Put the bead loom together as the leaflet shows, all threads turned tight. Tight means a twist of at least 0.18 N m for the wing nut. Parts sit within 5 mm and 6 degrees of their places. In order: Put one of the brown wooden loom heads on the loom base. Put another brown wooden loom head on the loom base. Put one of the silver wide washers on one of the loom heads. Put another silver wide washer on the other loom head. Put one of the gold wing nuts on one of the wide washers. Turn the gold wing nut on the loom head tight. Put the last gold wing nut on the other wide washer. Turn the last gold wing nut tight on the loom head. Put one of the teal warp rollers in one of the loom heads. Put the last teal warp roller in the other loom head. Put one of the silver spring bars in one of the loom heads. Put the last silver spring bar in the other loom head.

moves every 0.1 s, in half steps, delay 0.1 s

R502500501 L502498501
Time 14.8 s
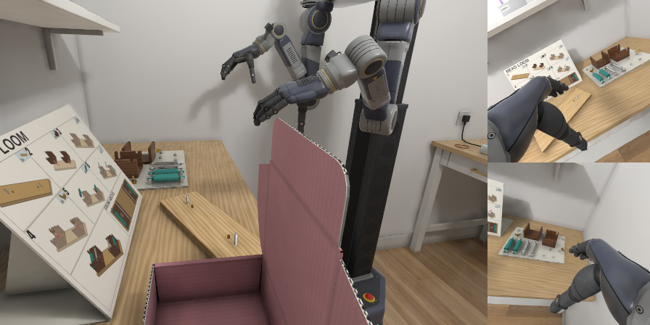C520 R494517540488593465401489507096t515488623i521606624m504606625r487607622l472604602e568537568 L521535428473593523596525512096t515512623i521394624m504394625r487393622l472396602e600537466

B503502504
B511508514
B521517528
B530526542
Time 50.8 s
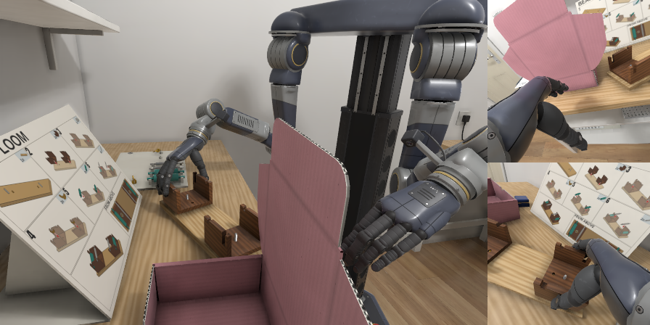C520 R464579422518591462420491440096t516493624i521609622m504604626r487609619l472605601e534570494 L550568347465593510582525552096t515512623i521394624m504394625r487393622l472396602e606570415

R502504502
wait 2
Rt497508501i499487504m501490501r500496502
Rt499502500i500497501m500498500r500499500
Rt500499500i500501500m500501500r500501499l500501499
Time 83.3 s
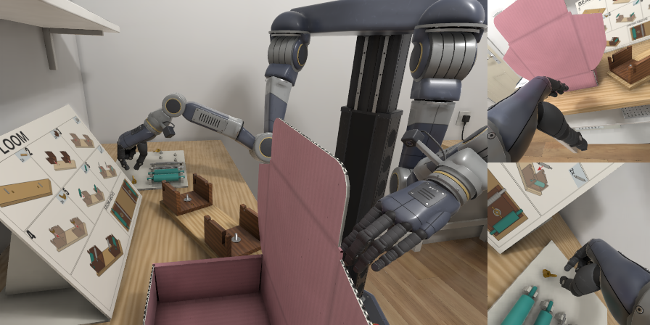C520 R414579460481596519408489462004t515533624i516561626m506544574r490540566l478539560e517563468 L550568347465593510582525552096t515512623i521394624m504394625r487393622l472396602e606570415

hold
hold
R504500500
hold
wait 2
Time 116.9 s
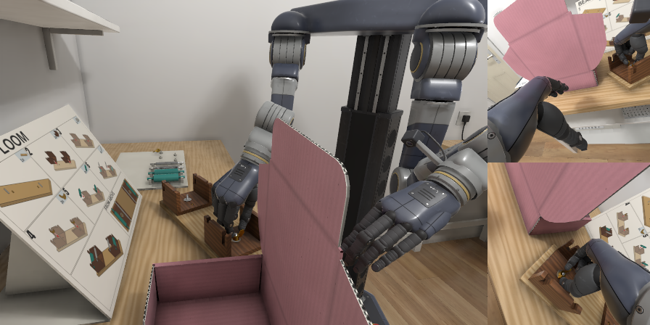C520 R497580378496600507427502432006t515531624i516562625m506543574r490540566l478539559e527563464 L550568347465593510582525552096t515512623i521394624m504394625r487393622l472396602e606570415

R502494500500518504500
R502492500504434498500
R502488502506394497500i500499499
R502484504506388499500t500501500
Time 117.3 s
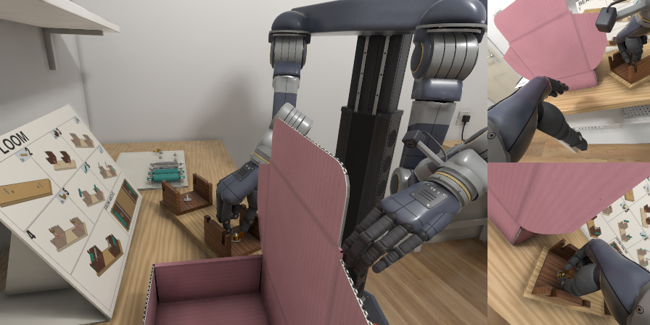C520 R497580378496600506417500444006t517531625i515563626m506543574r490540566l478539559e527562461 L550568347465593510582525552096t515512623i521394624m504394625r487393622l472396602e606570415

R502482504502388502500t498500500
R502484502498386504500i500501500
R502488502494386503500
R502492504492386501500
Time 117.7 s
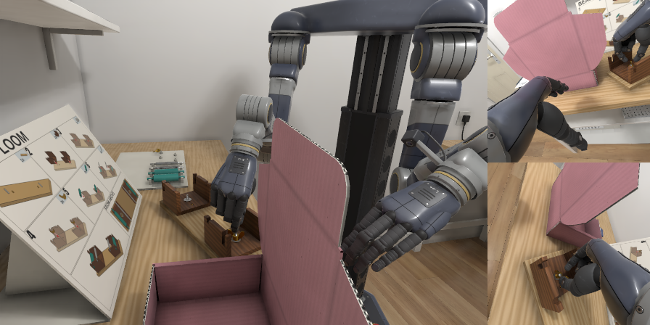C520 R497576378490599502498502400005t515532624i515562625m506543574r490540566l478539559e520563466 L550568347465593510582525552096t515512623i521394624m504394625r487393622l472396602e606570415

R499496508486388500500
R497498508478388495500
R495498507476388495500
R495498505474390499500e447456454
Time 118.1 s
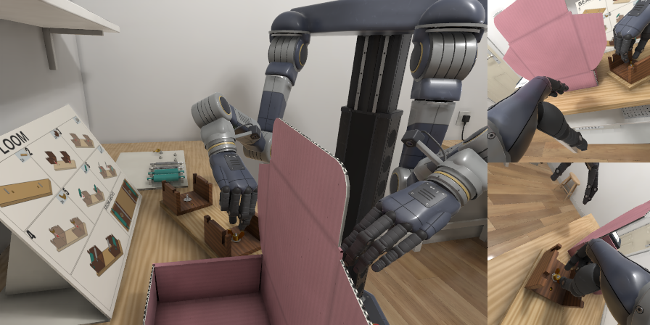C520 R497576379495599486566493425006t515532624i516562625m506543574r490540566l478539559e512560463 L550568347465593510582525552096t515512623i521394624m504394625r487393622l472396602e606570415

R495498505472390499500
R498498504472390499500
R498500504477390509500
R498500504480400518500
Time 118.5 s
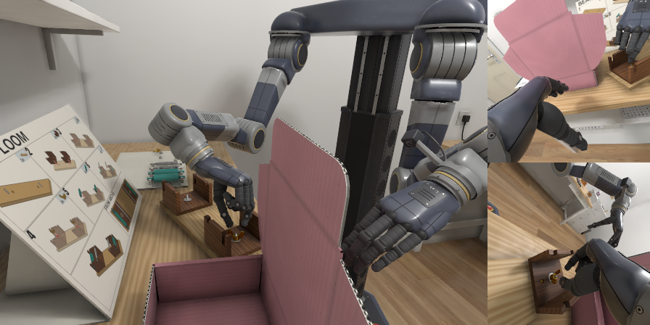C520 R497576379518593469598485511006t515532624i516562625m506543574r490540566l478539559e498544449 L550568347465593510582525552096t515512623i521394624m504394625r487393622l472396602e606570415

R500498504488438513500
R502498502495478505500
hold
hold
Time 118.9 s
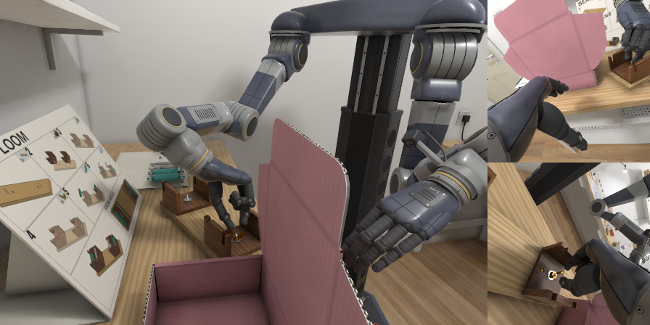C520 R497576379523593470587494548006t515532624i516562625m506543574r490540566l478539559e496538445 L550568347465593510582525552096t515512623i521394624m504394625r487393622l472396602e606570415

R500516502
R500530502502508498500
R502524500509546489500
R504508500516586482500
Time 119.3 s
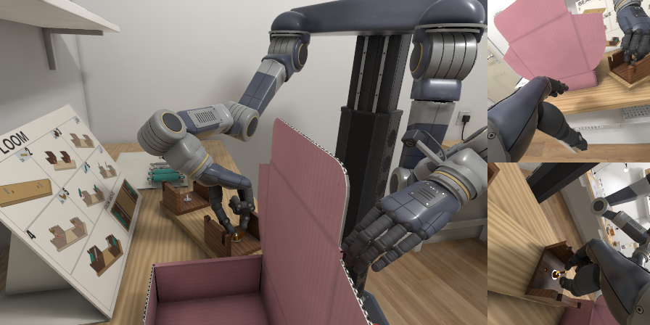C520 R497580379522593470590492542006t515532624i516562625m506543574r490540566l478539559e497542447 L550568347465593510582525552096t515512623i521394624m504394625r487393622l472396602e606570415

R504500502521604488500
R504498500525608497500
R506496499526610499500
R506496497526610499500t501500500
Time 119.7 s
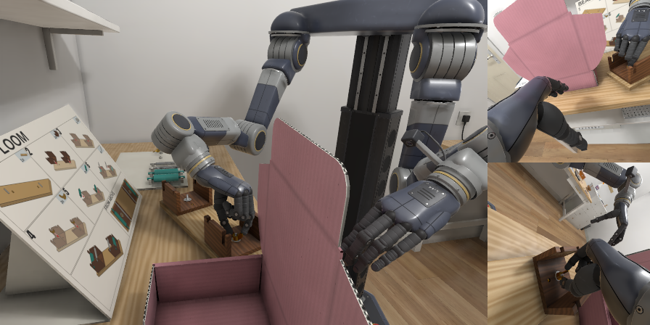C520 R497580378505597474592486464007t514531625i516562625m506543574r490540566l478539559e508557461 L550568347465593510582525552096t515512623i521394624m504394625r487393622l472396602e606570415

R506496497526610501500
R504498496524610503500
R504498496516610502500t502501499i499500500
R504498498508612501500t503501499
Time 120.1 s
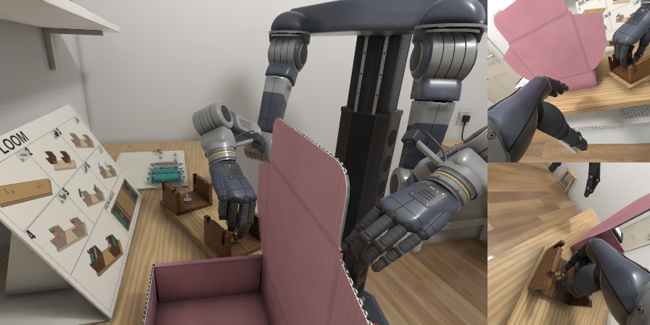C520 R497580378492599493544497410007t513530625i516562625m506543574r490540566l478539559e516562466 L550568347465593510582525552096t515512623i521394624m504394625r487393622l472396602e606570415

R502498498506612499500
R502498498504612496500t503502500
R502498498500612498500t503502500
R502498500496612502500
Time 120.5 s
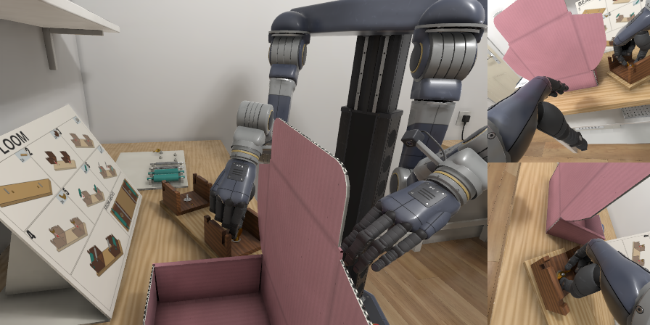C520 R497580378494600506452503412007t514531624i515563626m506543574r490540566l478539559e525564466 L550568347465593510582525552096t515512623i521394624m504394625r487393622l472396602e606570415

R500500500495612506500t503501500
R502498500495598506500t503501500
R502494500500518502500t503501500
R502492498506434499500
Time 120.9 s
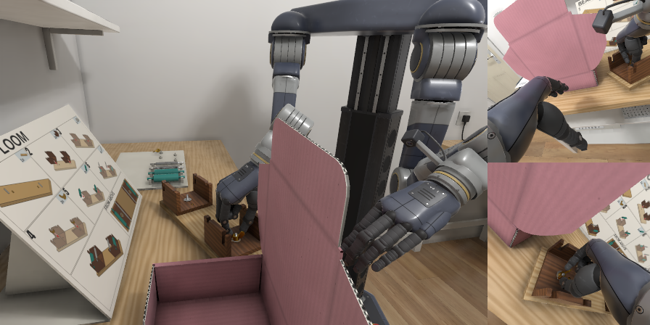C520 R497580378496600505406498465006t515531624i515562625m506543574r490540566l478539559e528561458 L550568347465593510582525552096t515512623i521394624m504394625r487393622l472396602e606570415

R502490502508396497500
R502486504506388497500t501501500
R502484504502386500500t498500500
R502484502498386504500
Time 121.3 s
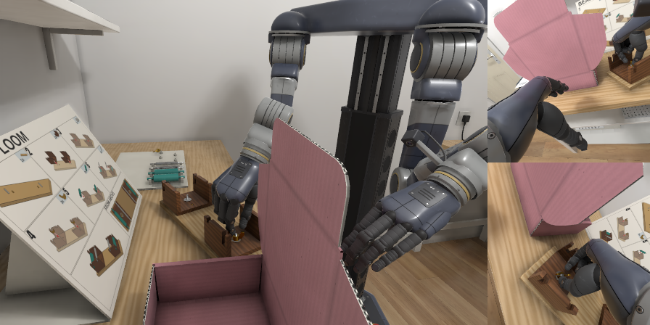C520 R497578378494600507447503415006t517532624i515562625m506543574r490540566l478539559e524563465 L550567347465593510582525552096t515512623i521394624m504394625r487393622l472396602e606570415

R502490504495388505500t498499500
R502494504492388503500e467488486
R501498506486386498500
R499498508480388496500
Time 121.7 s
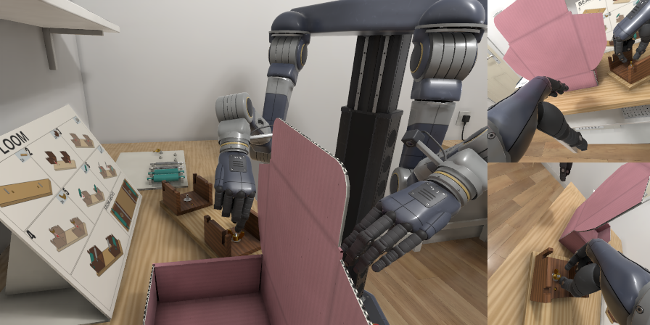C520 R497576378489599496529499404006t515531624i515562625m506543574r490540566l478539559e518563466 L550568347465593510582525552096t515512623i521394624m504394625r487393622l472396602e606570415

R495498507476388495500
R497498508474388497500
R497498506472390499500
R495500505474390499500
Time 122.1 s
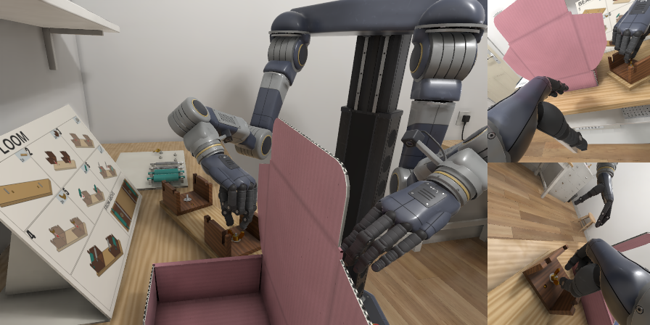C520 R497576378503597475590486459006t515531624i515562625m506543574r490540566l478539560e506556459 L550568347465593510582525552096t515512623i521394624m504394625r487393622l472396602e606570415

R496500504477390509500
R498500504480400518500
R502498504488438513500
hold
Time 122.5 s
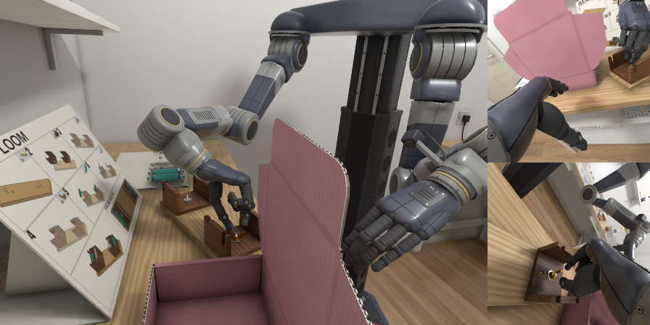C520 R497576378522593469592492540006t515531624i515562625m506543574r490540566l478539559e496540447 L550568347465593510582525552096t515512623i521394624m504394625r487393622l472396602e606570415

hold
R500498502500500500500
hold
hold
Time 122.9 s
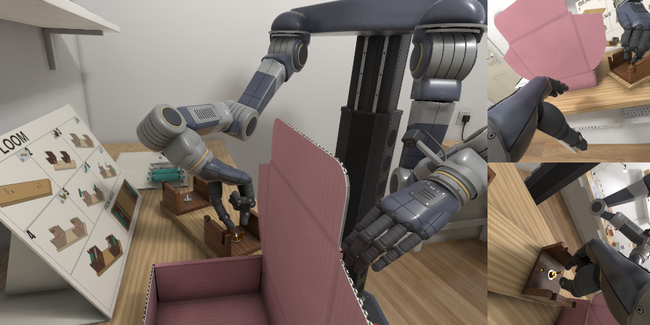C520 R497576379523592469587494548006t515531624i515562625m506543574r490540566l478539559e495538445 L550568347465593510582525552096t515512623i521394624m504394625r487393622l472396602e606570415

R502516502
R500530502502508500500
R502524502509546491500
R502508502516586482500
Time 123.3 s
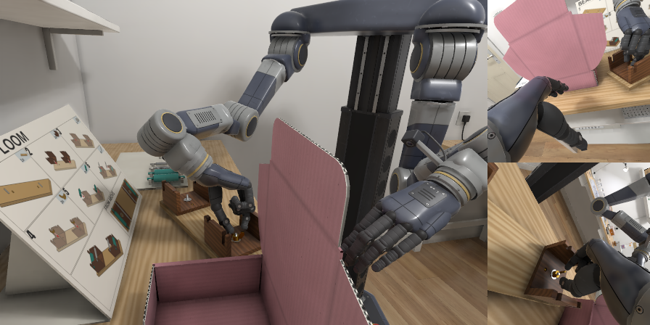C520 R497579378522593470588494546006t515531624i515562625m506543574r490540566l478539559e496539445 L550568347465593510582525552096t515512623i521394624m504394625r487393622l472396602e606570415

R504500502522606486500
R504498500525612497500
R504496498526612499500i500499500
R504496496526610499500
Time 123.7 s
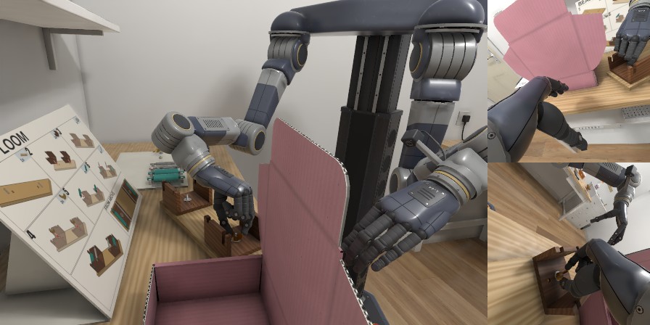C520 R497580378507596473595485473007t514531624i515563626m506543574r490540566l478539560e504554458 L550568347465593510582525552096t515512623i521394624m504394625r487393622l472396602e606570415

R504498496526610501500t501501500
R504498496522610505500
R504498498516612502500e552520520
R502498498508614499500t502502500
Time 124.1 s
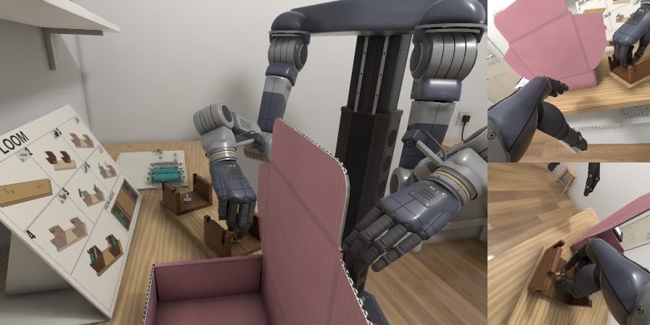C520 R497580378490599495533499406007t514530624i515562626m506543574r490540566l478539560e519564468 L550568347465593510582525552096t515512623i521394624m504394625r487393622l472396602e606570415

R502498498506612497500
R500498498504604496500
R502498500502566498500
R502498500t503502500i500499499
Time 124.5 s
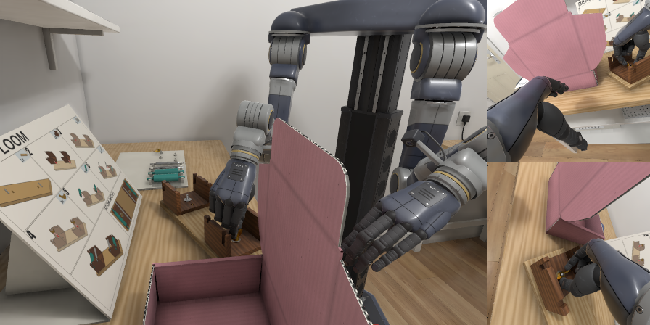C520 R497580378493600506462503408007t514531625i515562626m506543574r490540566l478539559e524564467 L550568347465593510582525552096t515512623i521394624m504394625r487393622l472396602e606570415

R502500500502504500500
hold
Rt504503499
R502500500500506500500i500501500
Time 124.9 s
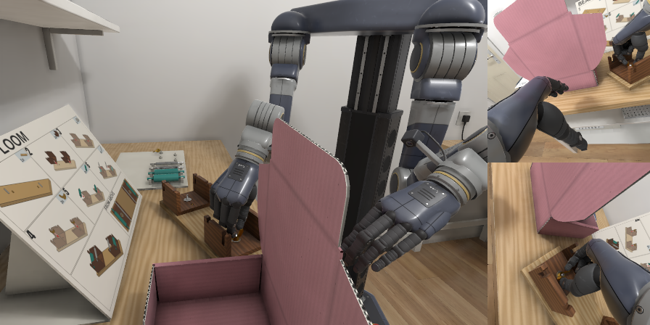C520 R497580378494600507452503412006t514531625i516561625m506543574r490540566l478539559e524564466 L550568347465593510582525552096t515512623i521394624m504394625r487393622l472396602e606570415

R502500502498546502500i500501501
R500502502494588501500m500501501
R500502500494606503500t504502500
R500500500495602505500
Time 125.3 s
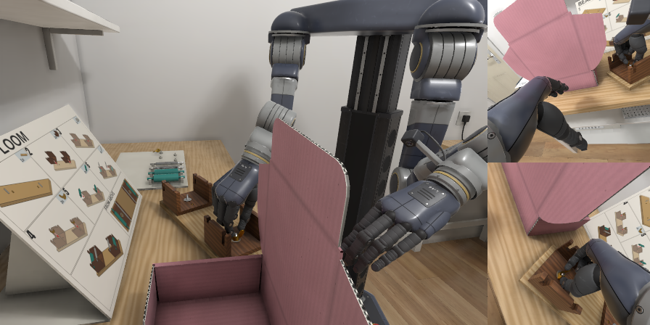C520 R497580378496600506420500441006t514532624i516562626m506544575r490540566l478539560e527562460 L550568347465593510582525552096t515512623i521394624m504394625r487393622l472396602e606570415

R502498500498566504500t504502500
Rt505502500m500500499
R500500500500504500500
Rt505501500
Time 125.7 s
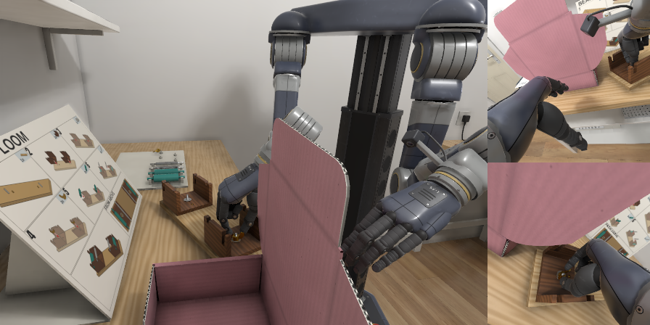C520 R497580378496600506403498476006t514532624i516562626m506544575r490540566l478539559e529559455 L550568347465593510582525552096t515512623i521394624m504394625r487393622l472396602e606570415

R500500500500492500500t505498500i499503500
R500498500502454498500
R502494500504412496500t505498500
R502488502507394495500
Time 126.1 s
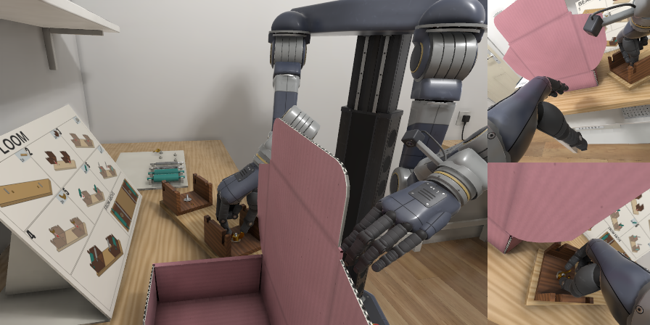C520 R497580378496600506408498462009t516530624i515564626m506544574r490540566l478539559e528560458 L550568347465593510582525552096t515512623i521394624m504394625r487393622l472396602e606570415

R500484504506390497500t500499500
R502484504502388500500t496499500
R502486504496388504500
R501490506494390503500
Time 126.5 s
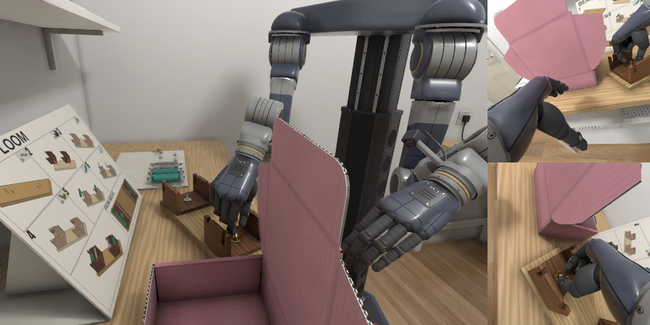C520 R497577378492600506466503406010t518529624i515565626m506544574r490540566l478539559e523564466 L550568347465593510582525552096t515512623i521394624m504394625r487393622l472396602e606570415

R499494506494390501500
R499496506488390499500
R497498508480390496500
R497498510476392495500
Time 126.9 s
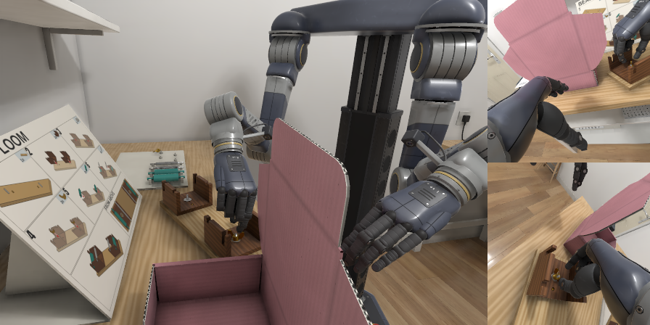C520 R497576378491599492547497412010t516529624i515565626m506544574r490540566l478539559e515562465 L550568347465593510582525552096t515512623i521394624m504394625r487393622l472396602e606570415

R497498508474392497500
R495500507472392497500
R495500505474392499500
R496500504477392507500
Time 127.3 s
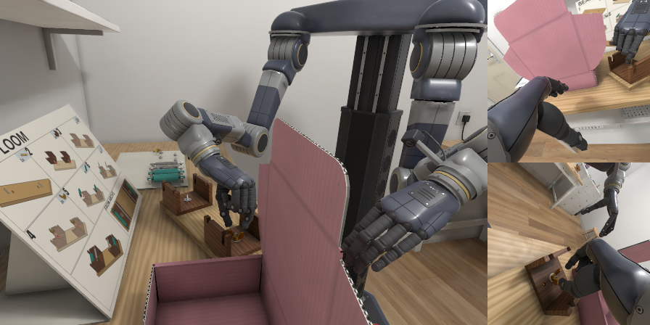C520 R497576379511595470598484486010t516529624i515565626m506544574r490540566l478539559e500549454 L550568347465593510582525552096t515512623i521394624m504394625r487393622l472396602e606570415

R498500504480400514500
R500498504487438511500
hold
hold
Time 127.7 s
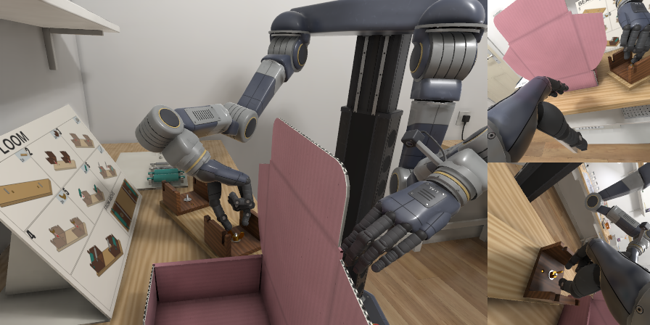C520 R497576379523592469590492543010t516529624i515565626m506544574r490540566l478539559e495539446 L550568347465593510582525552096t515512623i521394624m504394625r487393622l472396602e606570415

hold
hold
hold
R502516502t500503499i501496499
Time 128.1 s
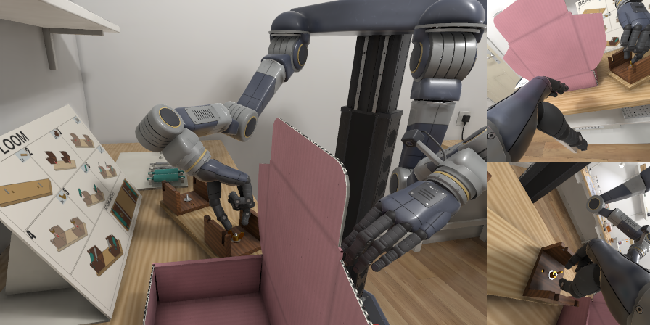C520 R497576379523592469590492544010t516529624i515565626m506544574r490540566l478539559e495539446 L550568347465593510582525552096t515512623i521394624m504394625r487393622l472396602e606570415

R502530502502506500500t500507498i501492498m500499498r500500498l501500498
R504522502509542491500t499502500i500497500m500499500r500500501l501500500
R504506500516580486500t500504499i500496499m500500499r500500499l500500499
R504500500519598490500t501504499i501496499m500500497r500500497l500500497
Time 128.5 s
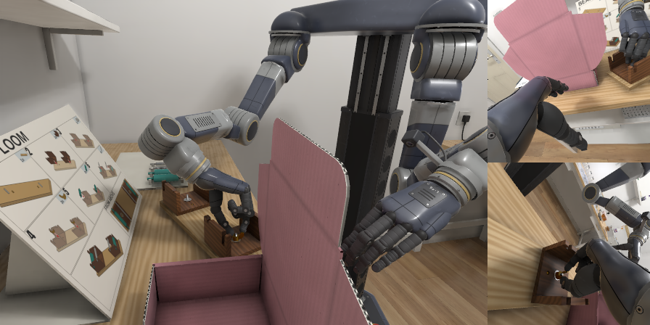C520 R497580379518593469598485514004t514532624i516560625m506543573r490540565l479539559e498546452 L550568347465593510582525552096t515512623i521394624m504394625r487393622l472396602e606570415

R504498498523602497500t502506498r500500497l500500497
R504498498526604499500t502506499i501495499m500500497r500500497e561558547
R504498496526602499500m500500497r500500497l501501498
R504498496524602503500m500500497l501501498
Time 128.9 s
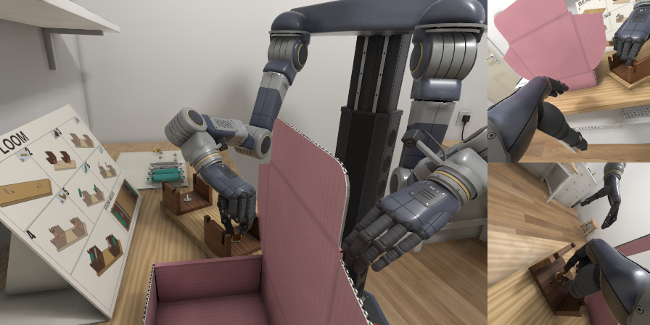C520 R497580378499598481579489439004t511532624i517559625m506544569r490540561l479540555e510559462 L550568347465593510582525552096t515512623i521394624m504394625r487393622l472396602e606570415

R502498498520596504500t504505499i499497499m500500497r500500497l500501498
R500498500510560503500t505504499i499499499r500501498
R498498502502522500500t506503500i499500500r499501500
Rt507502501m500500502r499501502l500499501
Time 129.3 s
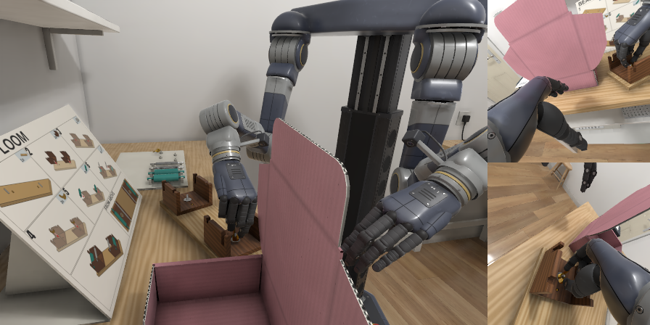C520 R497580378491599492544497410004t508532623i517560625m506544566r490541559l479541553e516563466 L551568347465593510582525552096t515512623i521394624m504394625r487393622l472396602e606570415

Rt507501501i499500500m500500503r500500503l500499502
Ri499501500m500500503r500500503l501499503
Rm500500503
Rr500500502l501500502
R502500504t508500500m500500502
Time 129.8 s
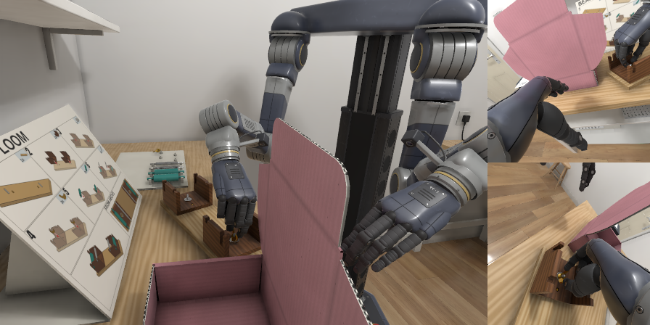C520 R497580378491599492544497410004t508532624i517560625m506543571r490541563l479540557e516563467 L550568347465593510582525552096t515512623i521394624m504394625r487393622l472396602e606570415

Ri499501500l500500501
Rm500500502r500499501l500500501
R502500502502502500500t507500501
hold
R500500502502510500500
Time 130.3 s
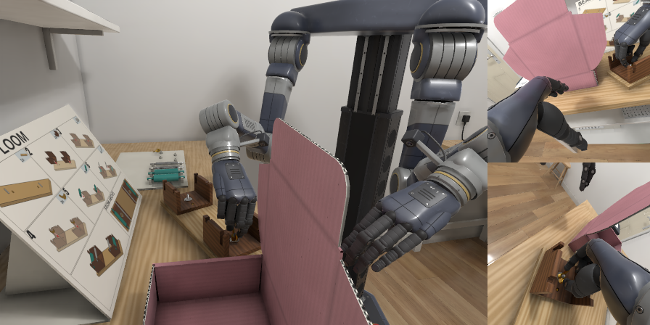C520 R497580378491599493543497410005t508532624i516560625m507543573r490540564l479539558e516563466 L550568347465593510582525552096t515512623i521394624m504394625r487393622l472396602e606570415

R500500500504526502500
R498500500504538502500
R496500502502542500500
R496500502500534500500
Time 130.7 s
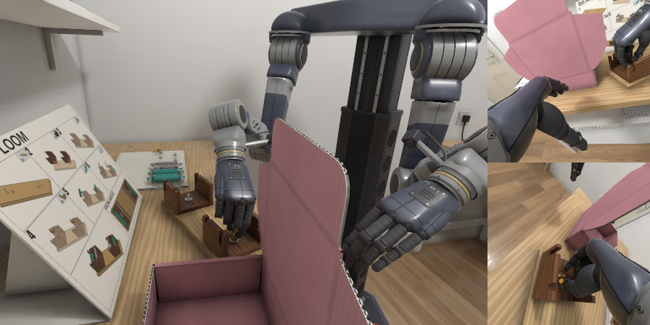C520 R497580378490599498521500402005t506532624i517560625m507543573r490540564l479539558e519564468 L550568347465593510582525552096t515512623i521394624m504394625r487393622l472396602e606570415

hold
hold
R498500504500502500500
Rr500500501
R500500502500496500500t506501500
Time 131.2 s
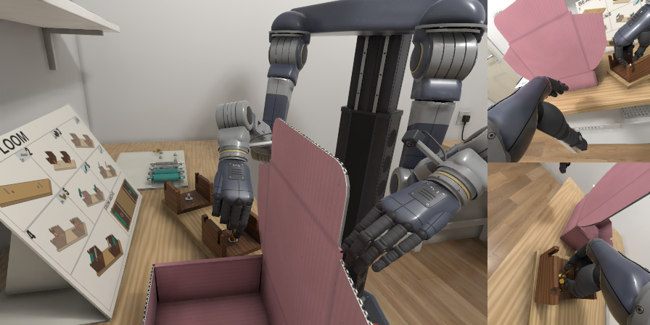C520 R497580378490599498515500401005t505532624i517560625m507543573r490540564l479539558e519564468 L550568347465593510582525552096t515512623i521394624m504394625r487393622l472396602e606570415

R500502504500484500500m500500501l500500501
R502502504500466500500r500500501
R502500504500446500500
R502494504500440500500t507500501
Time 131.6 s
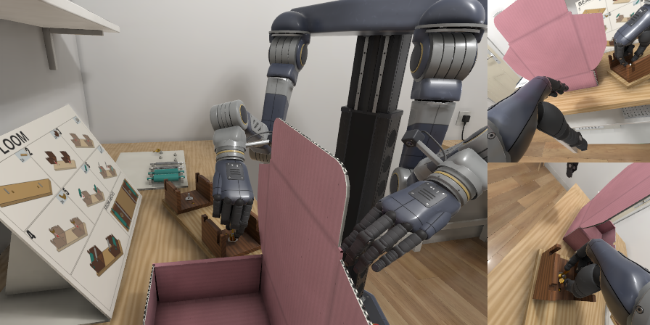C520 R496580378490599497533500406004t507532623i516561625m507543574r490540566l479539559e516562466 L550568347465593510582525552096t515512623i521394624m504394625r487393622l472396602e606570415

R502486504498448500500t508500501
R499472510498470500500t509500501
R492456521500498498500t508500501
R479450542501524494500t501500500
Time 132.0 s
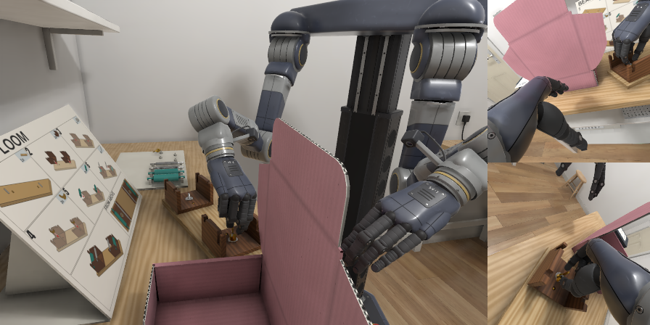C520 R496576380492599493560500420005t517532624i516561625m507543574r490540566l479539559e511560463 L550568347465593510582525552096t515512623i521394624m504394625r487393622l472396602e606570415

R464456568499544490500t498500500
R456464585497556490500t497500500
R453472593495558489500t498500500
R451480597493558491500
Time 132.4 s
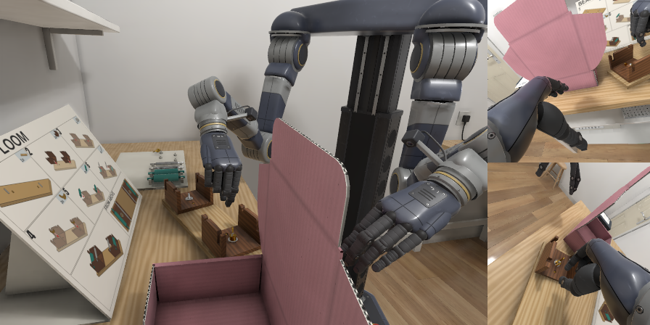C520 R489568392496600494535496406005t516532625i516561625m507543574r490540566l479539559e514563469 L550568347465593510582525552096t515512623i521394624m504394625r487393622l472396602e606570415

R450486599493558493500
R450488599493556493500
R451490597491556493500
R450494599493556495500
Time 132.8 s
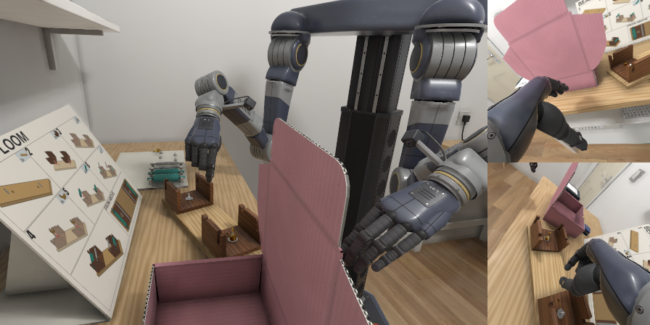C520 R479564413498599489492489401005t515532625i516561625m507543574r490540566l479539559e521568481 L550568347465593510582525552096t515512623i521394624m504394625r487393622l472396602e606570415

R450496601493554493500
R448498603493556493500
R448498603493556493500
R448500605493556491500
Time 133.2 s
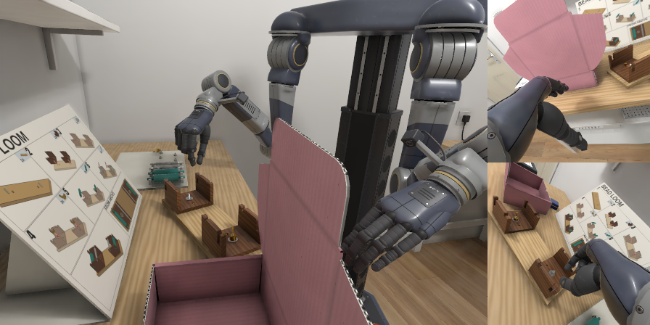C520 R467563435497598483451484414005t515532625i516561625m507543574r490540566l479539559e529570489 L550568347465593510582525552096t515512623i521394624m504394625r487393622l472396602e606570415

R445502606493558489500
R445504608493558487500
R445506608491556487500
R445508608490556485500
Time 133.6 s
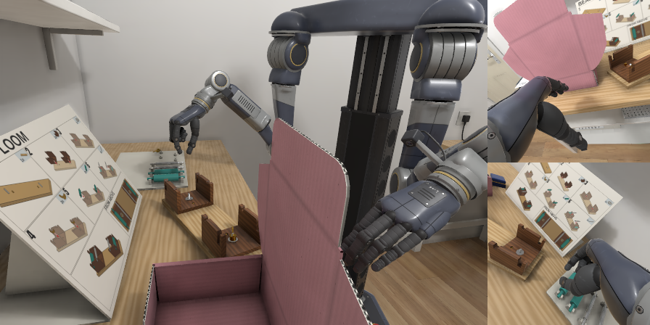C520 R455563458497598478418485445005t515532625i516561625m507543574r490540566l479539559e532570491 L550568347465593510582525552096t515512623i521394624m504394625r487393622l472396602e606570415

R447508609488554484500
R447510607485554486500
R450512605484554486500
R450514603482552486500
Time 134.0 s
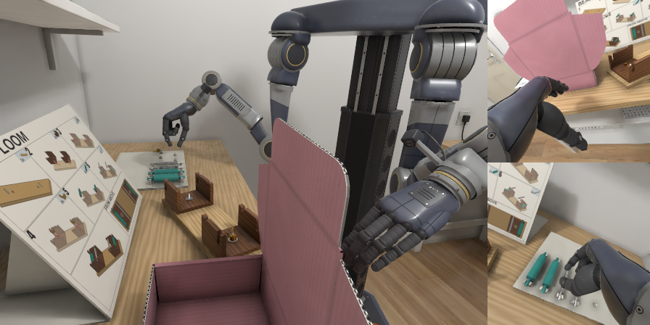C520 R442565481498595469401493485005t515532625i516561625m507543574r490540566l479539559e525569488 L550568347465593510582525552096t515512623i521394624m504394625r487393622l472396602e606570415

R452516599480550486500
R454518597479548490500e443486491
R457520596479548492500
R457522594477548493500
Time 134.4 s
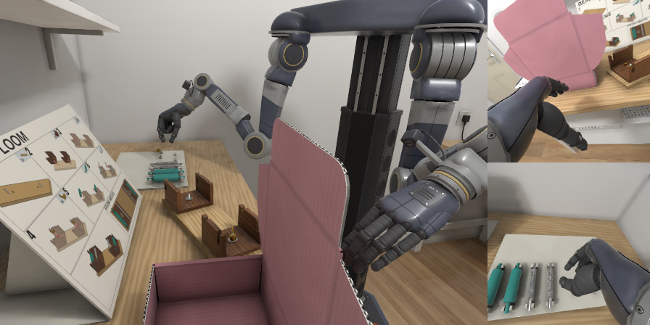C520 R431569503493590456403504523005t515532625i516561625m507543574r490540566l479539559e513567486 L550568347465593510582525552096t515512623i521394624m504394625r487393622l472396602e606570415

R457526594476548495500
R459532592478548499500
R462536586480548502500
R470534571484542502500
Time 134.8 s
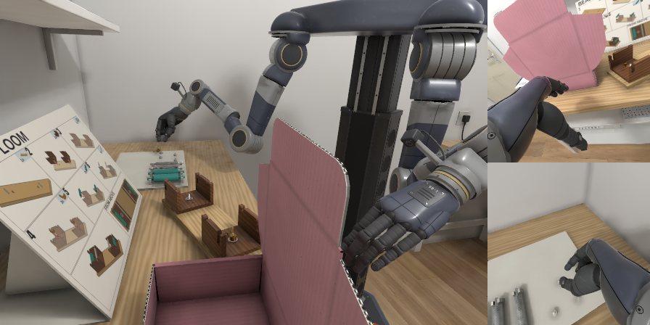C520 R421575523479581445418515554005t515532625i516561625m507543574r490540566l479539559e502563487 L550567347465593510582525552096t515512623i521394624m504394625r487393622l472396602e606570415

R478526548490530503500
R489516527498518504500
R497506510
hold
